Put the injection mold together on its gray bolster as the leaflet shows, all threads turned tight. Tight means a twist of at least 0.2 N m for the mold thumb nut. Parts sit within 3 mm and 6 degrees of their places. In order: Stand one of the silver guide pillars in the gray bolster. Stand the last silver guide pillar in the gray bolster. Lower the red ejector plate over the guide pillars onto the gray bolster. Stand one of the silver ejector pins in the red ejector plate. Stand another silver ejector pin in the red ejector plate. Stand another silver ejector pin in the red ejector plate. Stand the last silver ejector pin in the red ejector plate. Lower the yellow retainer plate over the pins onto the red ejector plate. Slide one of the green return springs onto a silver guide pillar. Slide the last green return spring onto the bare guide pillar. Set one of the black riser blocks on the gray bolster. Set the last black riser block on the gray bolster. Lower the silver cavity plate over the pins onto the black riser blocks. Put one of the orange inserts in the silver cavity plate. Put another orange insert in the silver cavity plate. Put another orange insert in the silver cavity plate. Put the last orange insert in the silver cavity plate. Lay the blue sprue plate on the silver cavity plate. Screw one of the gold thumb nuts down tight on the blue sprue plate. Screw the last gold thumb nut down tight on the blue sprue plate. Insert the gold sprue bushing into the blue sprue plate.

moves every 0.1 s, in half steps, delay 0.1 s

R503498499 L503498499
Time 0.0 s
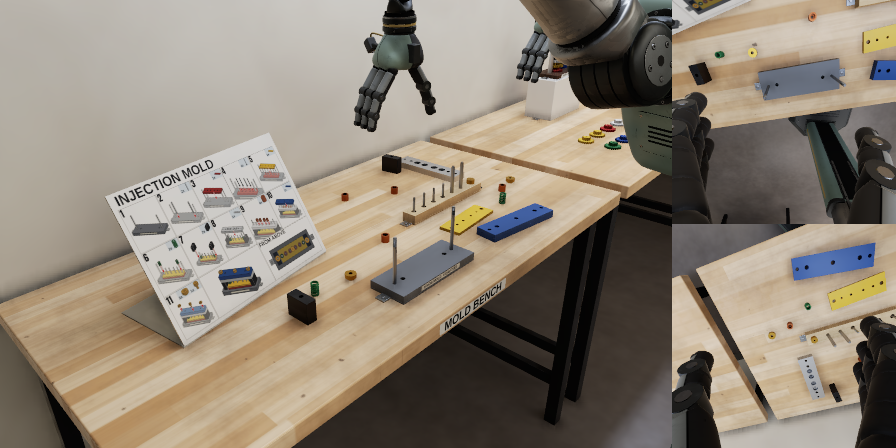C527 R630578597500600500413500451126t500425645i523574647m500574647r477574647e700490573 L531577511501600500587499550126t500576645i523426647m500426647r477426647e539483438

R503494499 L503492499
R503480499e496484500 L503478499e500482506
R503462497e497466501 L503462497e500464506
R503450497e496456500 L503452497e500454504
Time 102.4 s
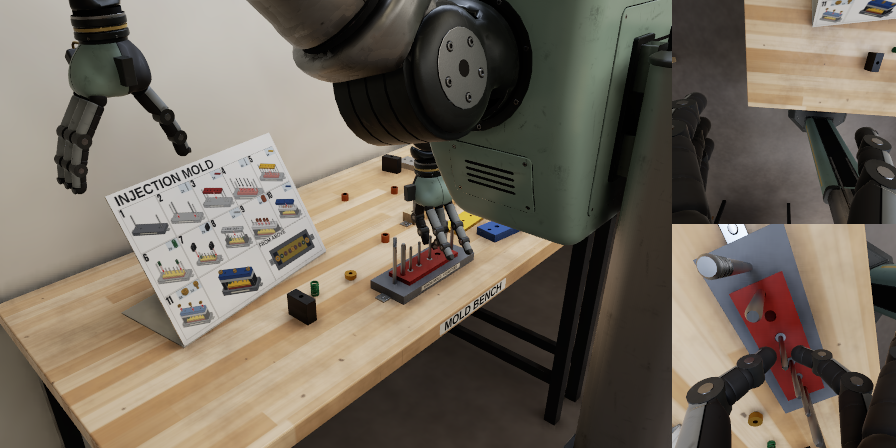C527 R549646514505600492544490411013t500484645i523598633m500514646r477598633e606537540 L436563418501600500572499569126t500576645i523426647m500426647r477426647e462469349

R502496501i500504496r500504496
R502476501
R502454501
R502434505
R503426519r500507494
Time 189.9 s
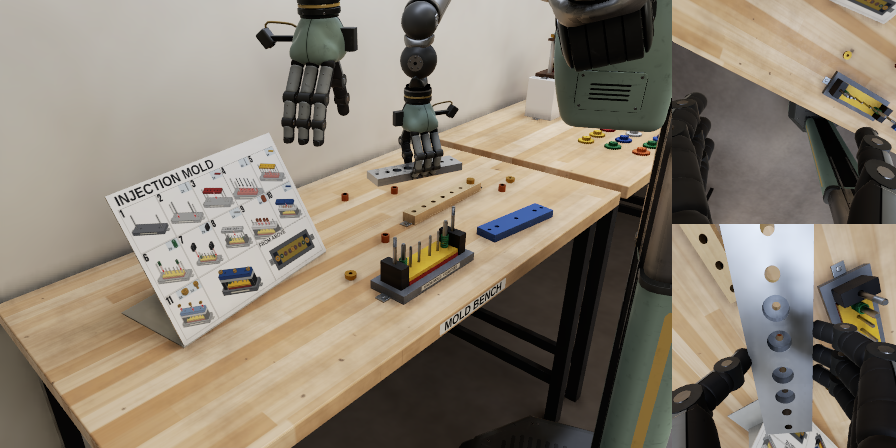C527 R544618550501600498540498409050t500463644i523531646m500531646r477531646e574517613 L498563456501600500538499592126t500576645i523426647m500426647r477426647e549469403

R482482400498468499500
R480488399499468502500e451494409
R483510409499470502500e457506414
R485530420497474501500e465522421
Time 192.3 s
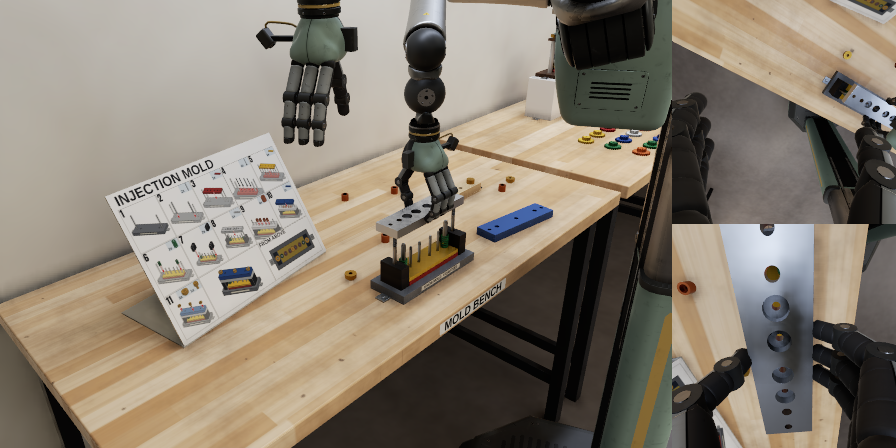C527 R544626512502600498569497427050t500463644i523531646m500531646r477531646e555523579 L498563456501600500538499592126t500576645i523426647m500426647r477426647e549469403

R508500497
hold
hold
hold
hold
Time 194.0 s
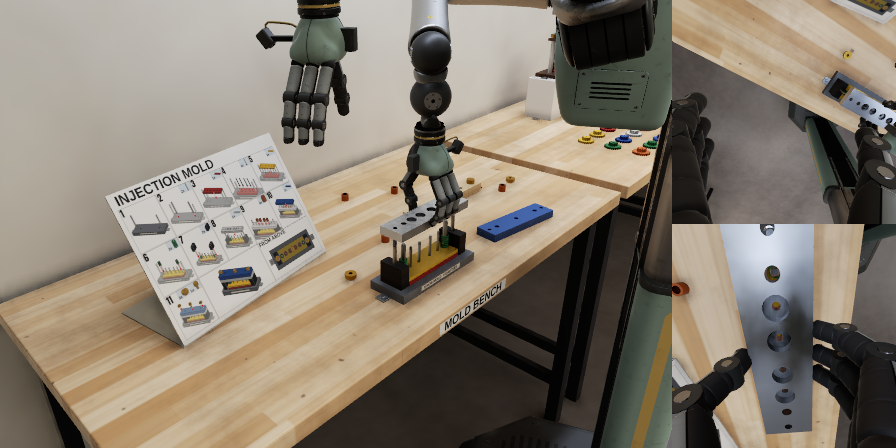C527 R546628511501600498569498427050t500463644i523531646m500531646r477531646e554524577 L498563456501600500538499592126t500576645i523426647m500426647r477426647e549469403

R502508501
R504514501
R504520501
R504518501
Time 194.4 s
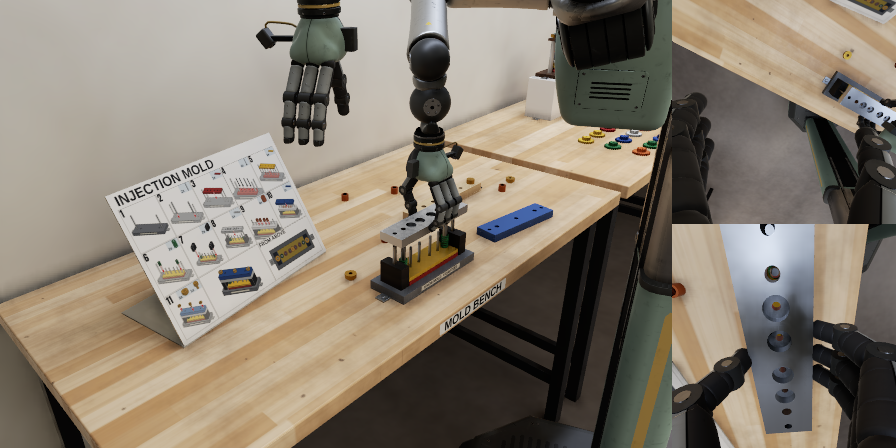C527 R545631511501600498569498427050t500463644i523531646m500531646r477531646e554526577 L498563456501600500538499592126t500576645i523426647m500426647r477426647e549469403

R502512501
R502504501
R504498501
hold
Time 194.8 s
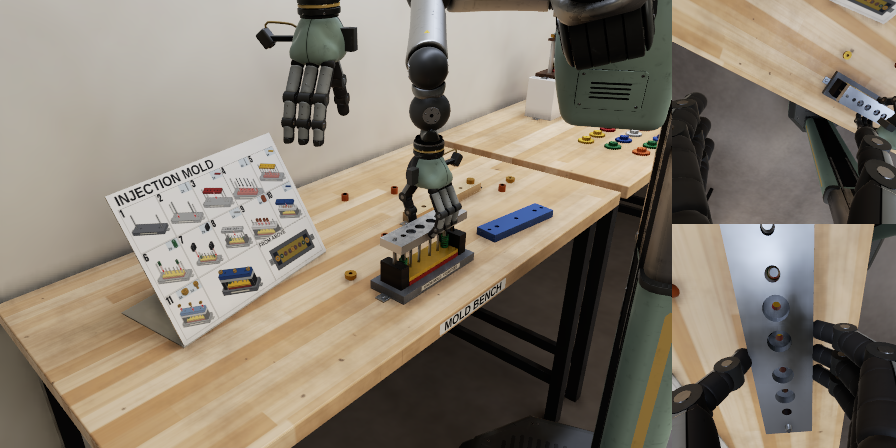C527 R545634511501600498569498427050t500463644i523531646m500531646r477531646e554529576 L498563456501600500538499592126t500576645i523426647m500426647r477426647e549469403

hold
R504502501
R504506501
R502510501
R502510501
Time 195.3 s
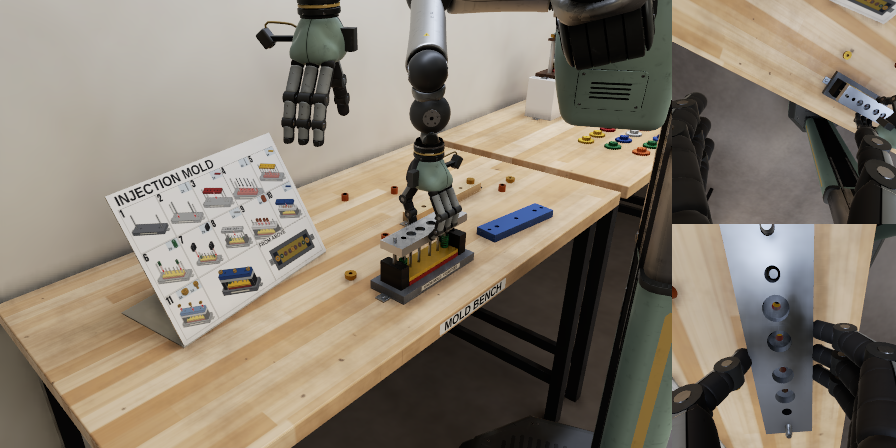C527 R545636511501600498569498427050t500463644i523531646m500531646r477531646e554530576 L498563456501600500538499592126t500576645i523426647m500426647r477426647e549469403

R502512501
R502512501
R504514501
R504514501499500502500
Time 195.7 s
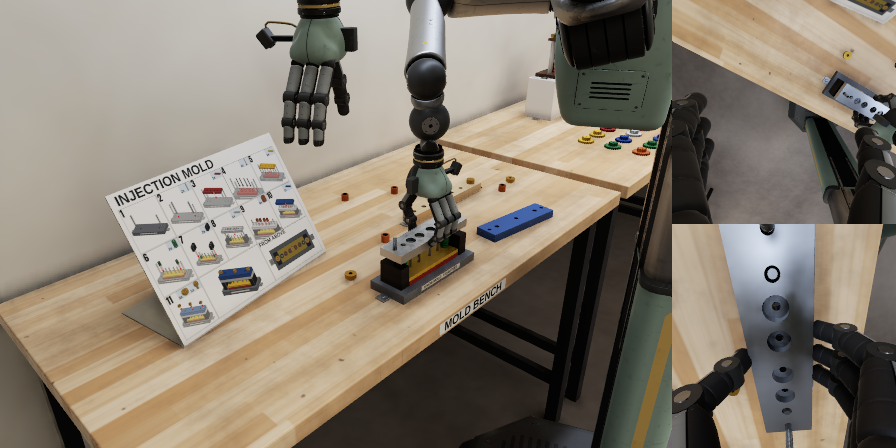C527 R545640511501600498569498427050t500463644i523531646m500531646r477531646e554532576 L498563456501600500538499592126t500576645i523426647m500426647r477426647e549469403

R502510501
R502506501
R504502501
hold
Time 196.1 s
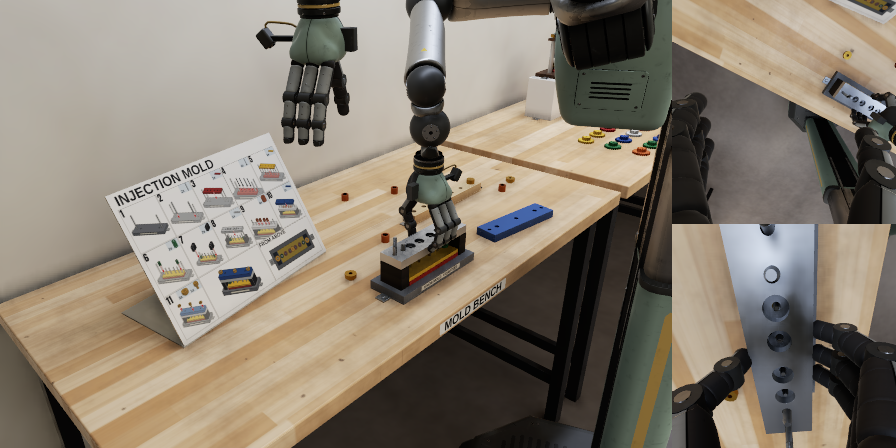C527 R545643511500600498569499427050t500463644i523531646m500531646r477531646e554534576 L498563456501600500538499592126t500576645i523426647m500426647r477426647e549469403

hold
R502500501t500521495i500492499r500491498
Rt500515499i500500502m500494501r500498501
Rt500497505i500521505m500510504r500524504
Rt500474504i500551496m500531503r500555493
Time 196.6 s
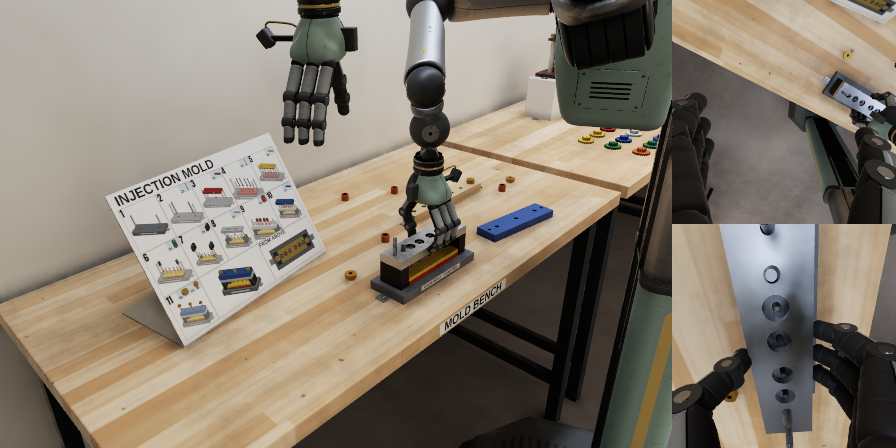C527 R545643511500600498569498427051t500463645i523532647m500532647r477532647e554535576 L498563456501600500538499592126t500576645i523426647m500426647r477426647e549469403

R504500500t500462500i500562483m500537499r500564482
Rt500467497i500548479m500528497r500541484
Rt500482496m500517496r500518489
Rt500491497i500511492r500509494
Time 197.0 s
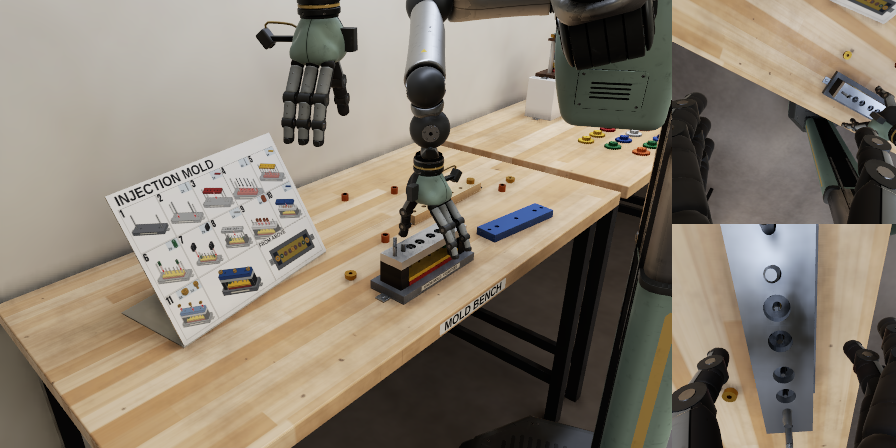C527 R545643511500600498569499427115t500434648i523591637m500566649r477592637e554535575 L498563456501600500538499592126t500576645i523426647m500426647r477426647e549469403

Rt500494498
R502494501t500498499m500499500r500505496
R501474503t500504499m500494500e499480502
R501452507t500508500m500491500e501462509 Le497502503
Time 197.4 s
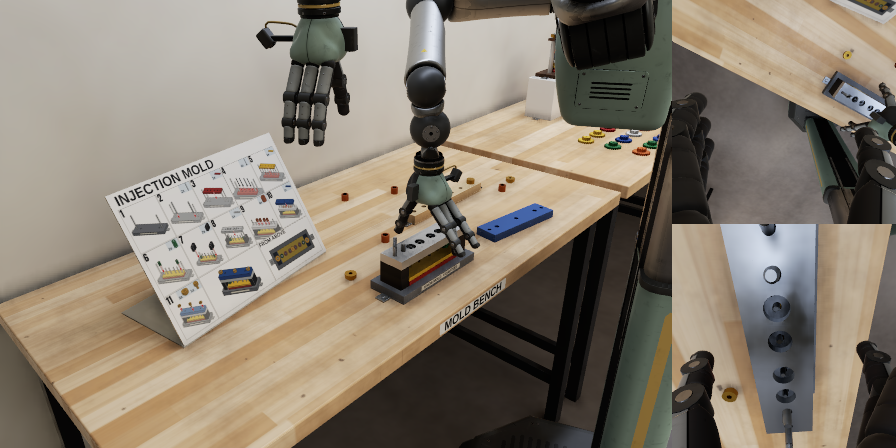C527 R545643511500600498569499427126t500425645i523603629m500573647r477601630e554535575 L498563456501600500538499592126t500576645i523426647m500426647r477426647e549469403

R492440531500502500500t500510499m500490499
R479442558500506500500t500510499m500490499
R467458582498508499500t500508500m500490500
R464480593499508497500t500507500m500490500
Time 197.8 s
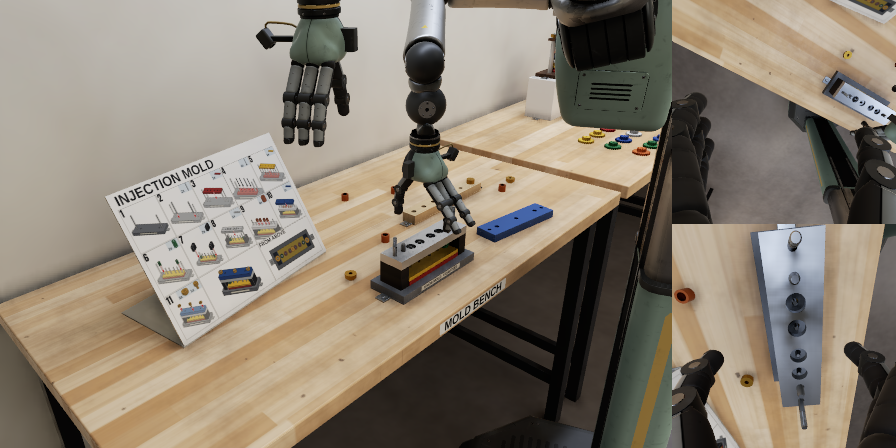C527 R543631517500600498567499426107t500436645i523602629m500561646r477602629e556526583 L498563456501600500538499592126t500576645i523426647m500426647r477426647e549469403

R463496597501508498500t500506500m500489501
R461504596500508500500t500507499m500488500
R462506595500508500500t500507499m500488500
R462508595500508500500t500508500m500489500e528494548
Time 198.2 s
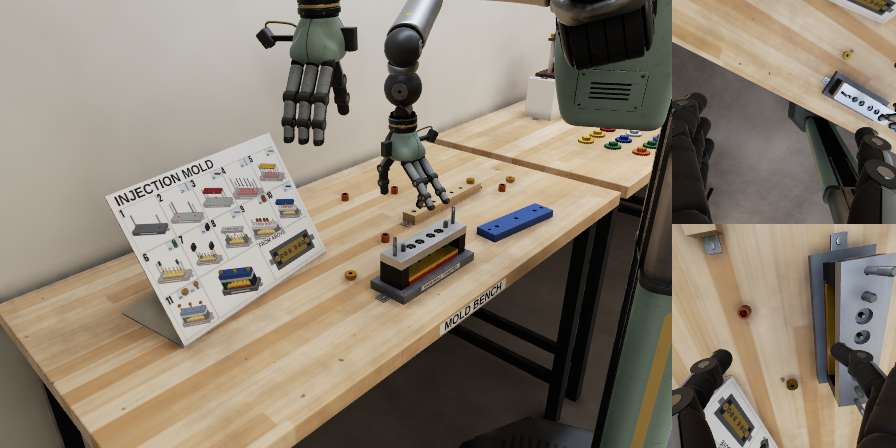C527 R534629539501600497562497422087t500443645i523602629m500548647r477602629e563523598 L498563456501600500538499592126t500576645i523426647m500426647r477426647e549469403

R461510596498508499500t500508500m500489500e527494541
R463512597500508500500t500509500m500489500
R461512596500508500500t500509500m500488500
R461510596500508500500t500509500m500488500
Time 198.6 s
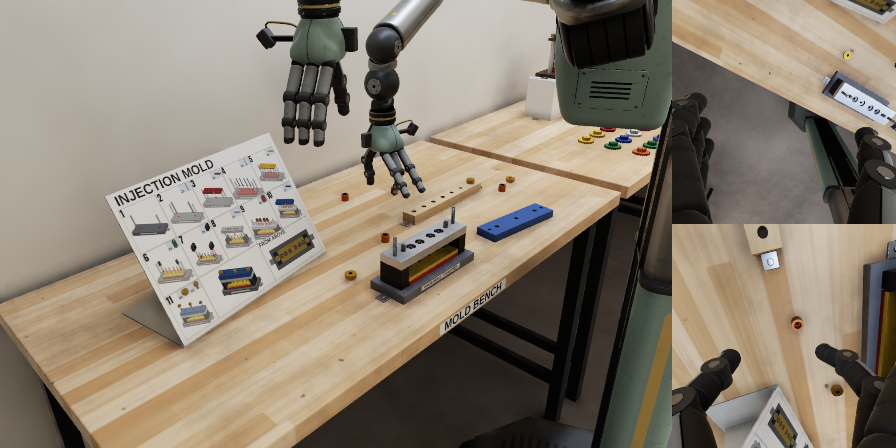C527 R526632560502600497558496418065t500452645i523602629m500535647r477602629e569522608 L498563456501600500538499592126t500576645i523426647m500426647r477426647e549469403

R464512595500510500500t500509500m500495500
R462512595500510500500t500510500m500495500
R462514595500508500500t500511500
R462516595500508500500t500512500m500498500
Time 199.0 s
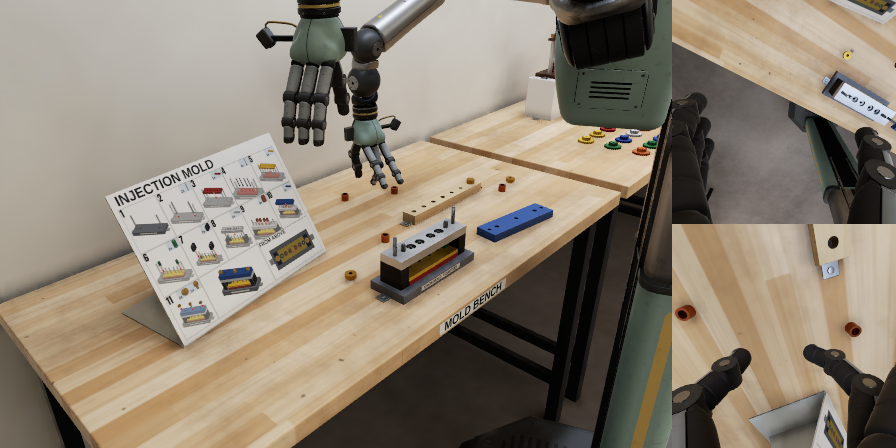C527 R517635581502600496552496415046t500462645i523602629m500525647r477602629e573524613 L498563456501600500538499592126t500576645i523426647m500426647r477426647e549469403

R463524593500508500500t500502499m500496499
R464532589500508500500t500509497i500498502m500485495r500497503
R468546580500506500500t500503500i500500499m500501500r500501500
R474558565500506500500t500504500m500504501
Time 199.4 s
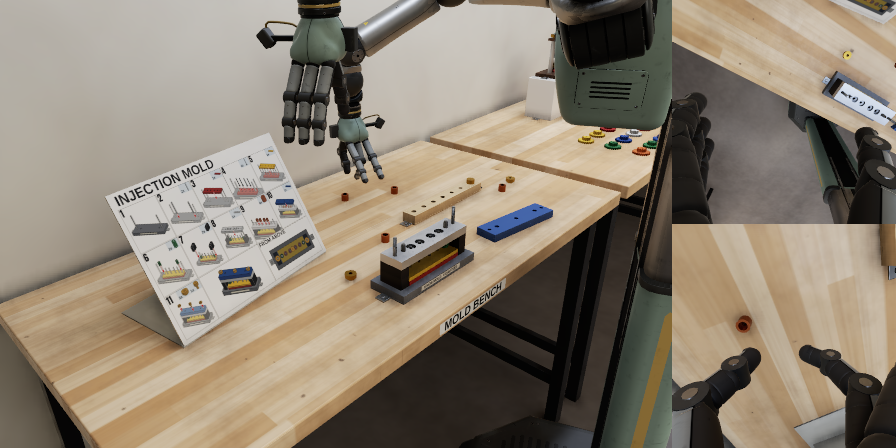C527 R509640602503600495547495412030t500470644i523602630m500519645r477602630e571530612 L498563456501600500538499592126t500576645i523426647m500426647r477426647e549469403

R485560537t500500501i500501499m500504502r500501499
R497550514t500502501m500503501
R501528503
Rt500502500i500504496m500502500r500502498
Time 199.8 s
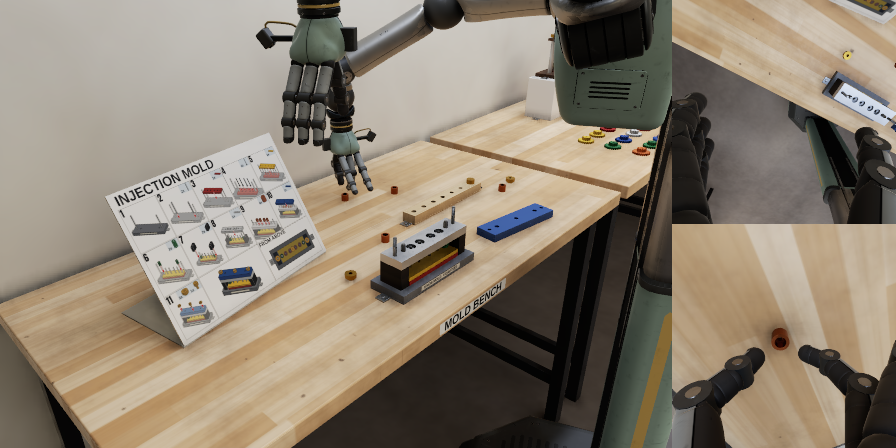C527 R505653612503600495544494411030t500473645i523599632m500521646r477601631e567541605 L498563456501600500538499592126t500576645i523426647m500426647r477426647e549469403

R504498500
hold
Ri500502498
R502502501499500502500
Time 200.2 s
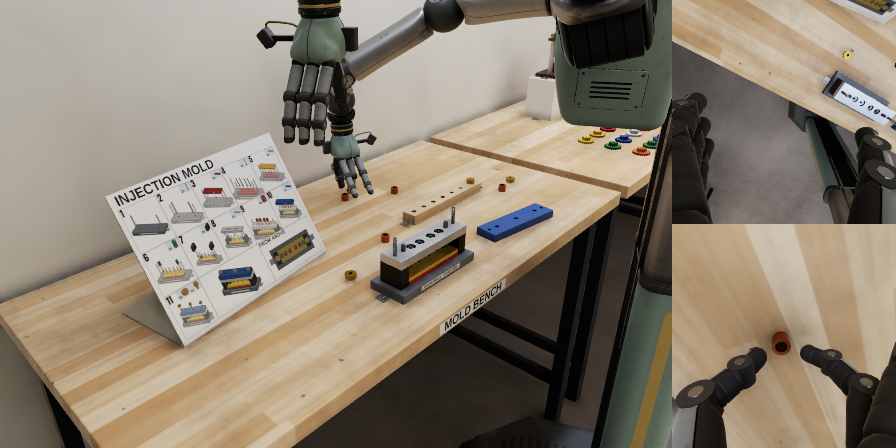C527 R505654612503600496544495411030t500475645i523600632m500523646r477601631e567542604 L498563456501600500538499592126t500576645i523426647m500426647r477426647e549469403

R504506501
R506512500
R504514500
R503514499
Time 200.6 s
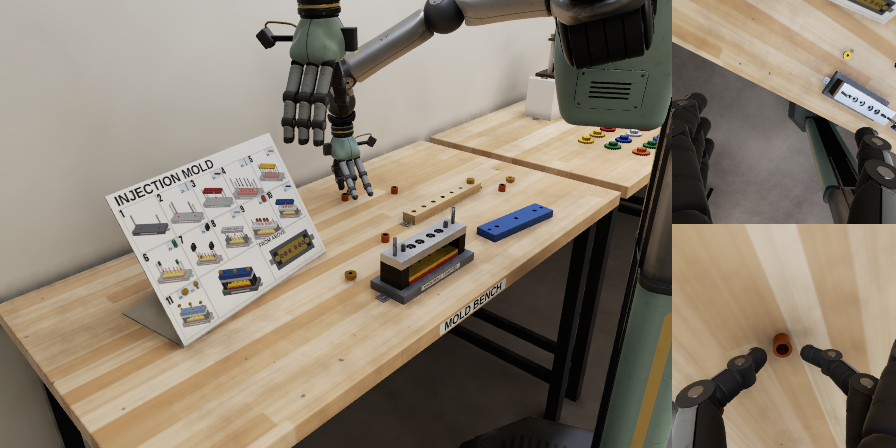C527 R505656612502600495544495411030t500475645i523599632m500523646r477601631e567543605 L498563456501600500538499592126t500576645i523426647m500426647r477426647e549469403

R502514501e498528484
hold
R504502500
hold
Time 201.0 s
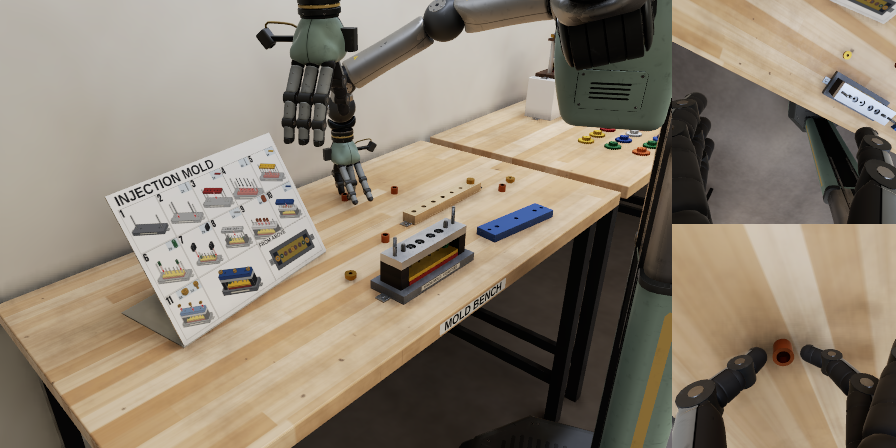C527 R505659612502600495544495411030t500475645i523599632m500523646r477601631e567547603 L498563456501600500538499592126t500576645i523426647m500426647r477426647e549469403

Rt500501500m500499500r500502498
Rt500505500m500495500
hold
Rt500505500m500495500
Rt500505500m500495500
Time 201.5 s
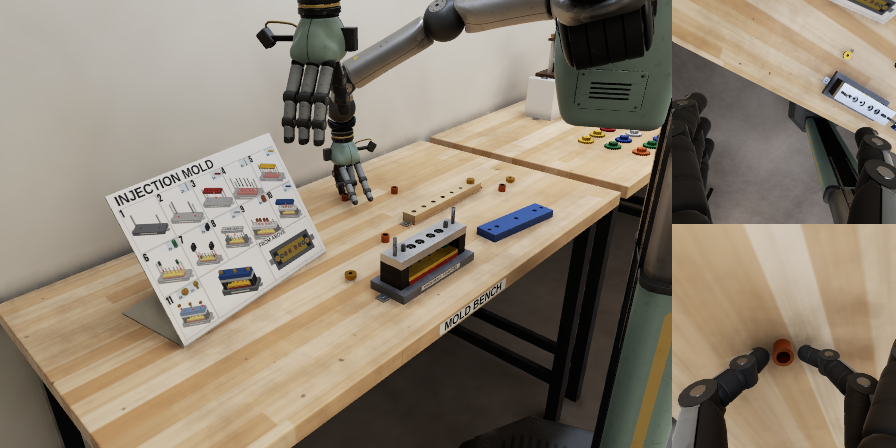C527 R505659612502600495544495411023t500478645i523599632m500519646r477600631e567547603 L498563456501600500538499592126t500576645i523426647m500426647r477426647e549469403

Rt500505500m500495500
Rt500505500m500495500
Rt500502500m500497499r500502498
Rt500504498i500501499m500492496r500500499
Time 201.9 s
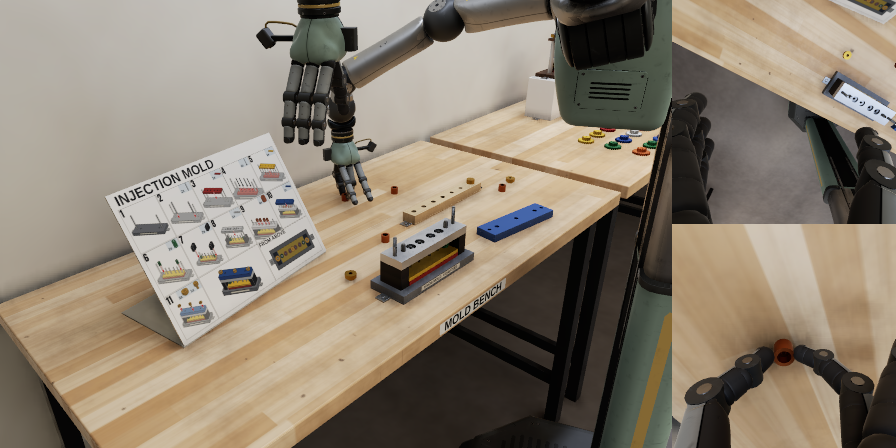C527 R505659612502600495544495411016t500482645i523599632m500516647r477600631e567547603 L498563456501600500538499592126t500576645i523426647m500426647r477426647e549469403

Rt500507497i500497502m500487495r500496503
Ri500495504m500488495r500494505
Rt500508497i500495504m500488496r500495504
Ri500496502r500496502
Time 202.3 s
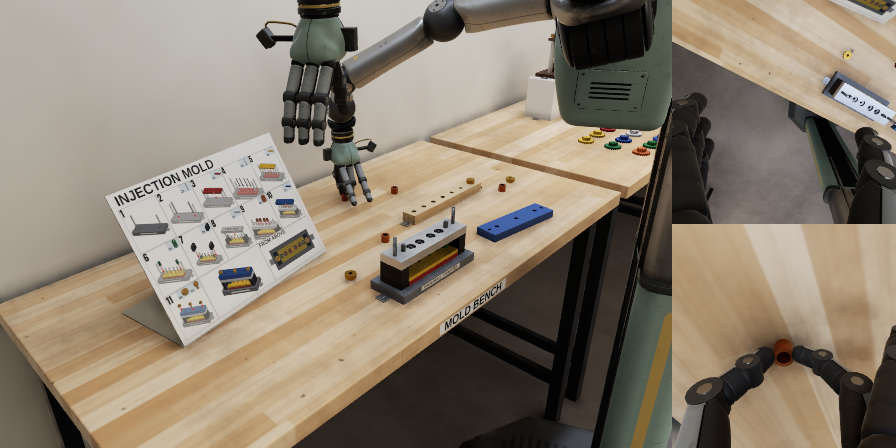C527 R505659612502600495544495411014t500483645i523594636m500514646r477594636e567547603 L498563456501600500538499592126t500576645i523426647m500426647r477426647e549469403

Ri500497502r500497502
Rr500497502
R504494500i500495503r500494503
R507472494i500496502r500496503
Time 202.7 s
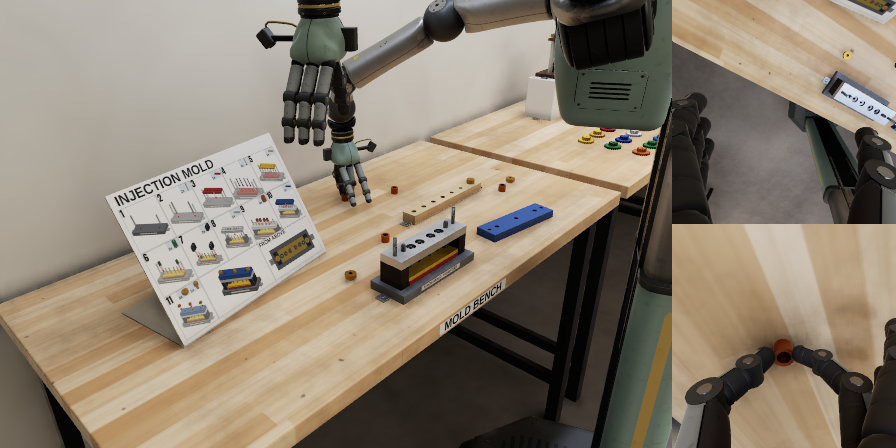C527 R505659612502600495544495411014t500483645i523590639m500514646r477590639e567547603 L498563456501600500538499592126t500576645i523426647m500426647r477426647e549469403

R508448486i500497502r500496502
R516434461499502502500i500497502r500497501
R527434433499502504500i500496502r500502499
R534440417499500504500i500499500
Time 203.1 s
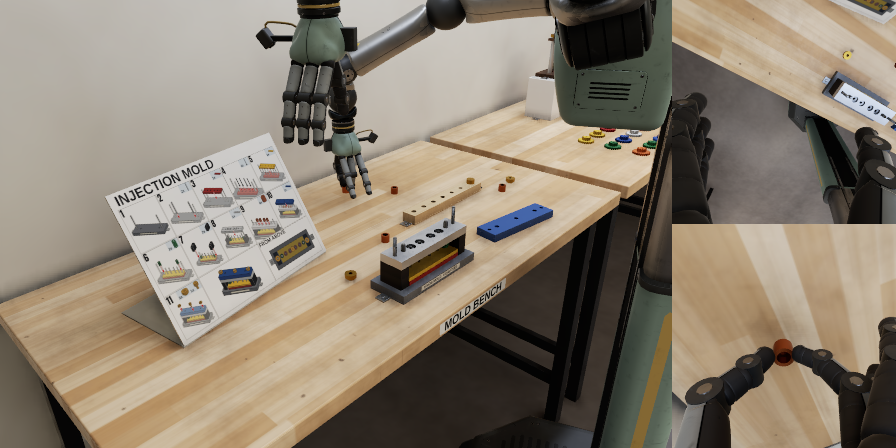C527 R506650607501600495544495410014t500483645i523586642m500514646r477583644e570539609 L498563456501600500538499592126t500576645i523426647m500426647r477426647e549469403

R534454410497498503500i500499500
R533464403497500503500i500498501
R533468401497500503500e497484501
R535472402497500503500e493486495
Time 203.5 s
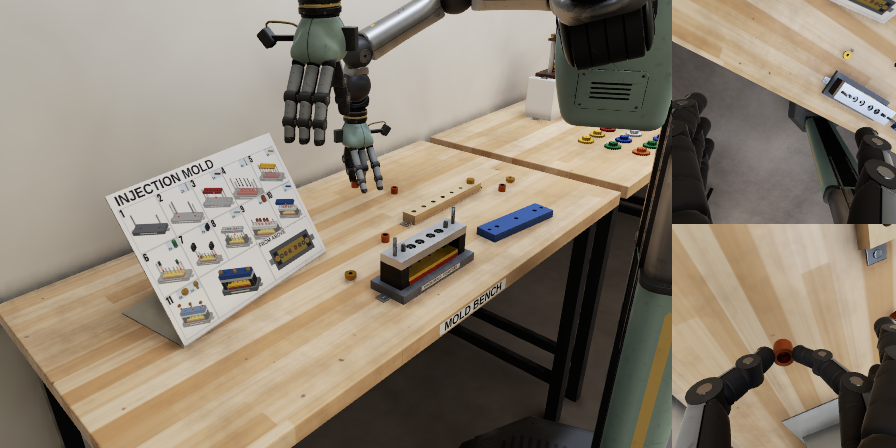C527 R512639588498600494544495410014t500483645i523583643m500514646r477587641e575533616 L498563456501600500538499592126t500576645i523426647m500426647r477426647e549469403

R535476402499500504500e490490487
R535476402499500504500e483496482
R535474402497500503500
R534474404497500503500
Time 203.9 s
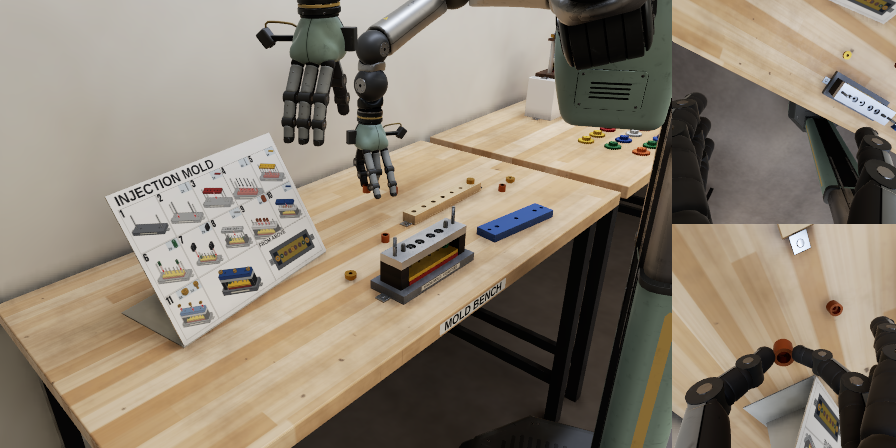C527 R519634565495600493544496410014t500483645i523581644m500514646r477587641e573530614 L498563456501600500538499592126t500576645i523426647m500426647r477426647e549469403

R534476404497500503500
R535476402497500503500
R535476402498500506500
R536476400
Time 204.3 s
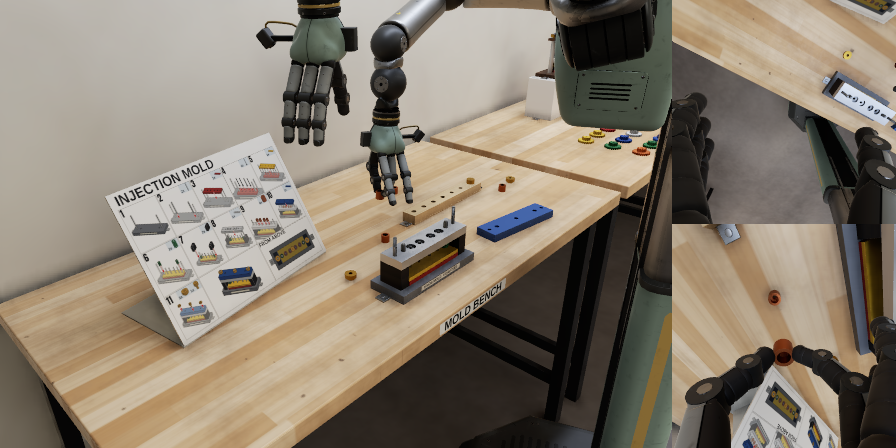C527 R525629544493599491544495410014t500483645i523581644m500514646r477587641e568530607 L498563456501600500538499592126t500576645i523426647m500426647r477426647e549469403

R535480402497498503500e465496443
R534486404496498505500e466496439
R535494402
R533514408499500504500
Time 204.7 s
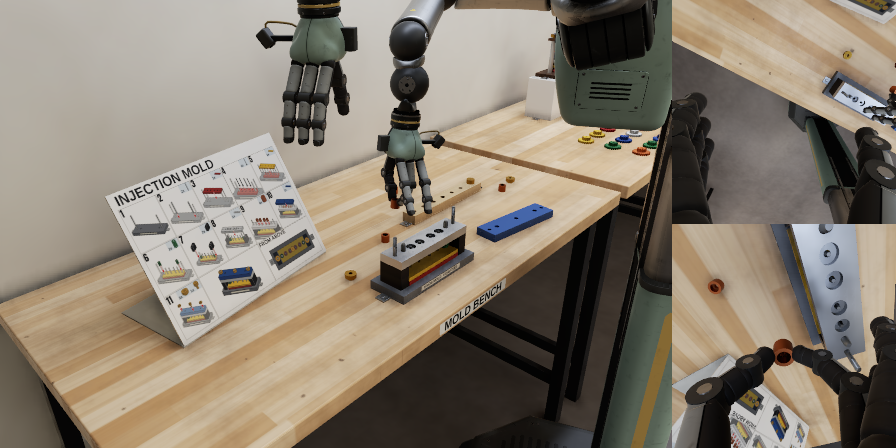C527 R532625521489599489545495411014t500483645i523581644m500514646r477587641e561529595 L498563456501600500538499592126t500576645i523426647m500426647r477426647e549469403

R530532420497500503500
R519544452
R509546484499500502500
R504528501
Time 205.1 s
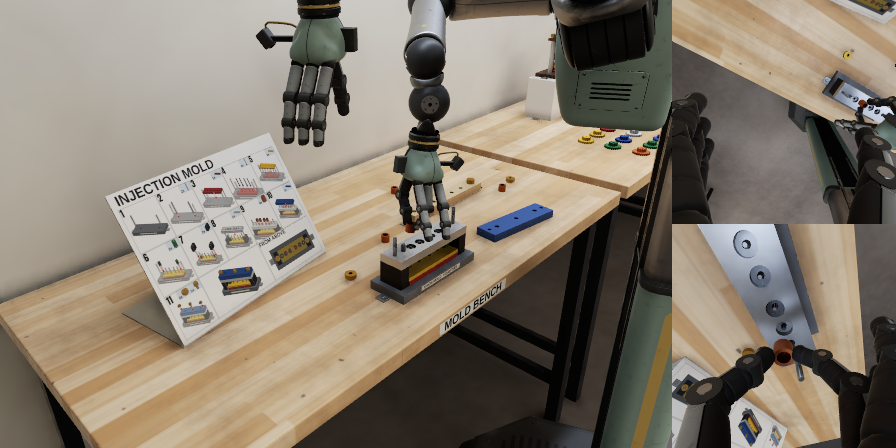C527 R537631504488598488545495411014t500483645i523581644m500514646r477587641e555535581 L498563456501600500538499592126t500576645i523426647m500426647r477426647e549469403

R503508503
hold
hold
hold
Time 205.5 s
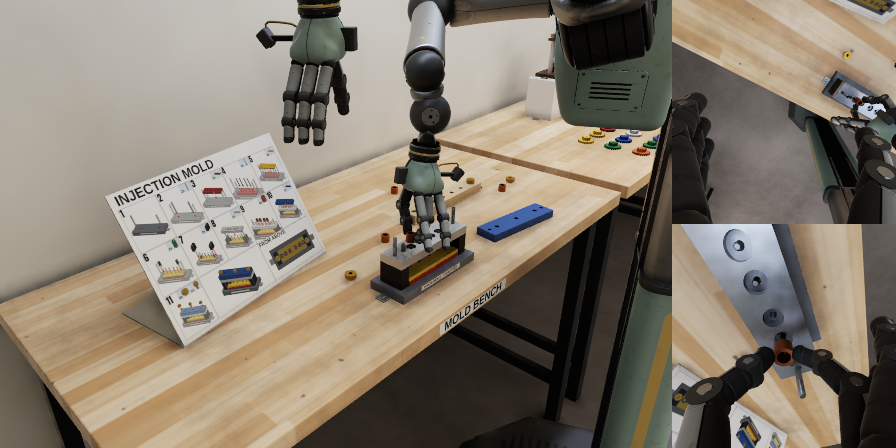C527 R537635504487598488545495411014t500483645i523581644m500514646r477587641e555538580 L498563456501600500538499592126t500576645i523426647m500426647r477426647e549469403

hold
R506504502499500504500
R506510500
R506510500499500504500
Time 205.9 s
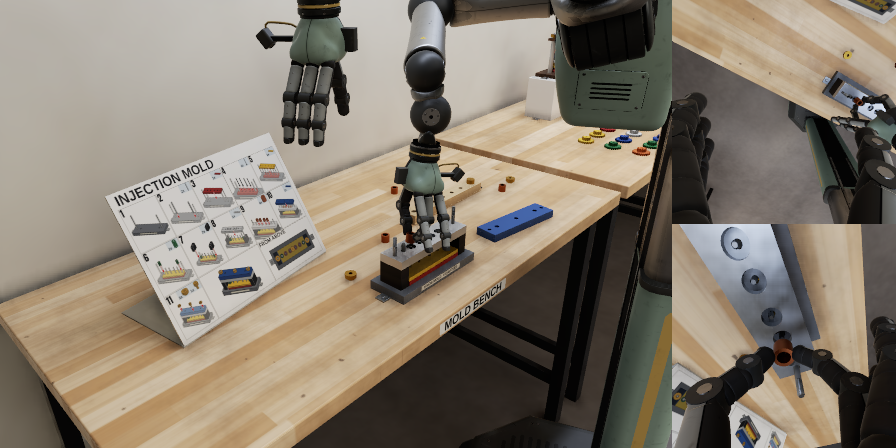C527 R537635504486598488545495411014t500483645i523581644m500514646r477587641e555538581 L498563456501600500538499592126t500576645i523426647m500426647r477426647e549469403

R504506501499500502500
R504506501
R504504501
hold
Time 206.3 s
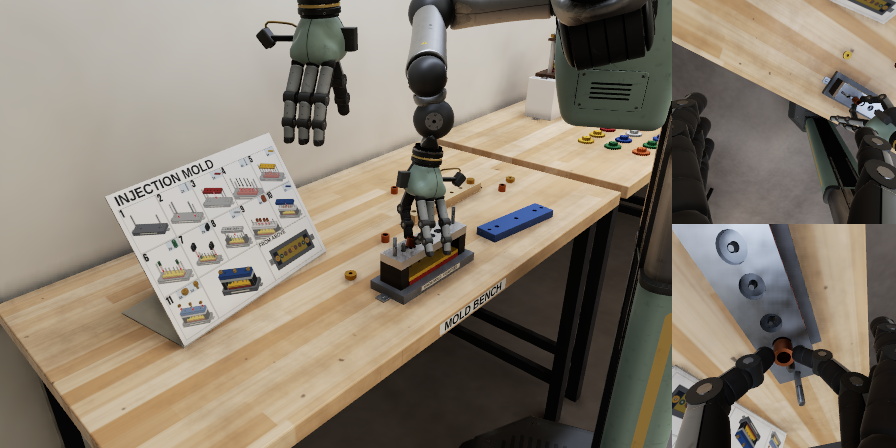C527 R538637504485598487545495411014t500483645i523581644m500514646r477587641e556540581 L498563456501600500538499592126t500576645i523426647m500426647r477426647e549469403

R506500502
R504500501503500493500
R500500500509500484500
R496500499509500482500
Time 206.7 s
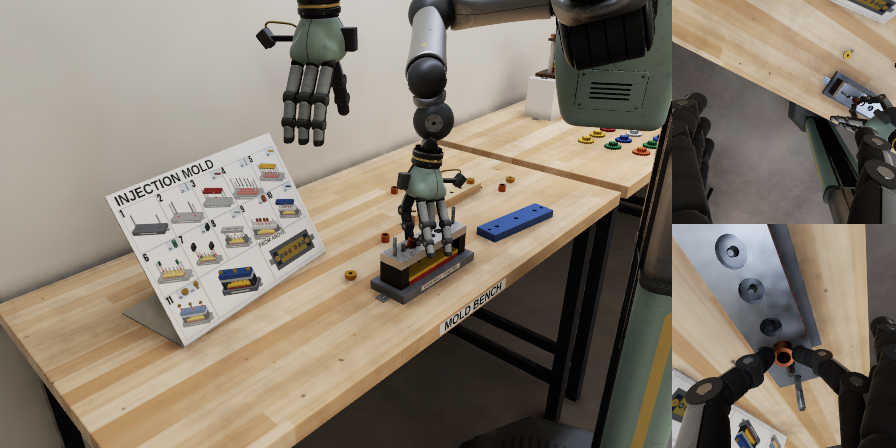C527 R538638504487598488545495411014t500483645i523581644m500514646r477587641e556540580 L498563456501600500538499592126t500576645i523426647m500426647r477426647e549469403

R497500497509500482500
hold
R502498501
R504498501500500500500
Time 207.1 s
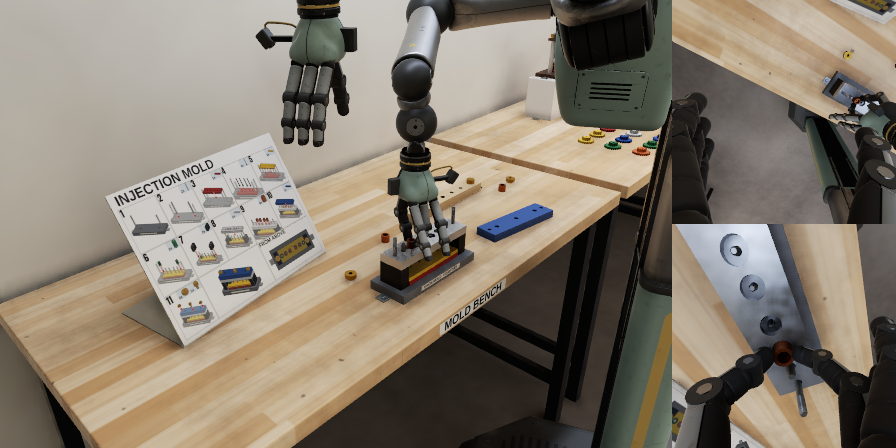C527 R537638503499600494544495410014t500483645i523581644m500514646r477587641e554540574 L498563456501600500538499592126t500576645i523426647m500426647r477426647e549469403

hold
hold
R500500500
R500502500
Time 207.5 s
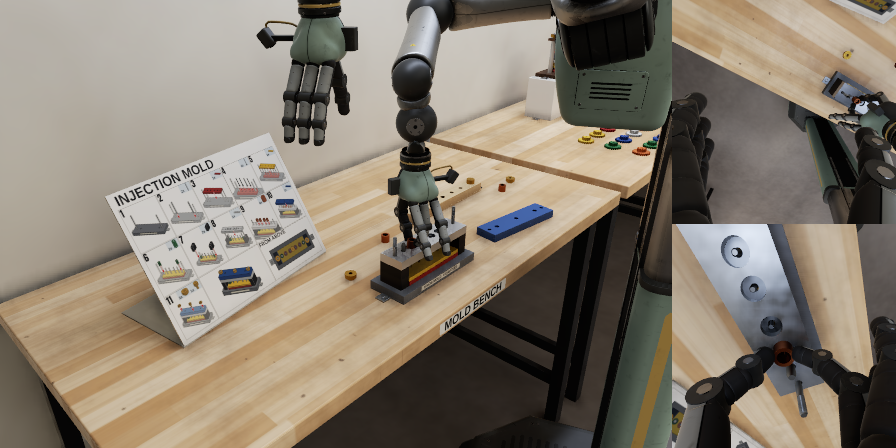C527 R538638503499600494544495410014t500483645i523581644m500514646r477587641e554540574 L498563456501600500538499592126t500576645i523426647m500426647r477426647e549469403

hold
Rt500506498i500499500m500491497
Rt500502499i500499500m500497499r500501500
Rt500499500i500501500m500501500
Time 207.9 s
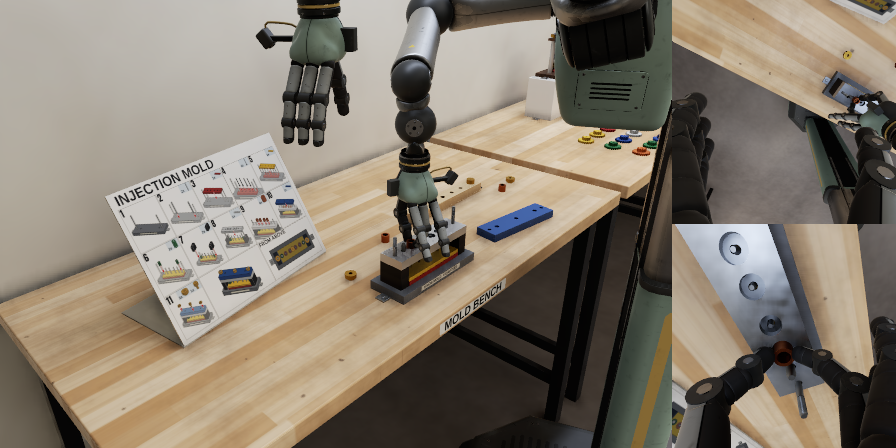C527 R537639503499600494544495410014t500483645i523580644m500515646r477587641e554540573 L498563456501600500538499592126t500576645i523426647m500426647r477426647e549469403

Ri500501500
Rt500499500r500500501
Rt500499500m500501500r500498501
Rt500497500m500503500r500499501
